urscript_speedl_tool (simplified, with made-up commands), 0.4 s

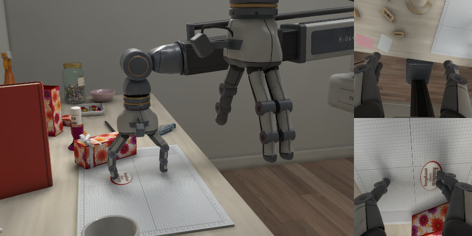R -88 350 784, 0 100 0, -97 0 -22, 98, tips 0 -58 146, 12 57 147, -12 57 147. L 95 153 470, 0 100 0, -34 0 94, 126, tips 0 75 145, 12 -74 147, -12 -74 147. Camera 1136, 0 28 96, 100 0 0

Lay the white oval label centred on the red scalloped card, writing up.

right: speedl(in_tool([0.000, -0.011, -0.001, 0.00, 0.00, 0.00]), a=5)
right: rq_move(32)
right: set_thumb([0.000, -0.007, 0.000])
right: set_index([0.000, 0.008, 0.000])
right: set_middle([0.000, 0.008, -0.001])
left: speedl(in_tool([0.000, 0.000, 0.000, 0.00, 0.00, 0.00]), a=5)
left: rq_move(0)
left: set_thumb([0.000, 0.000, 0.000])
left: set_index([0.000, 0.000, 0.000])
left: set_middle([0.000, 0.000, 0.000])
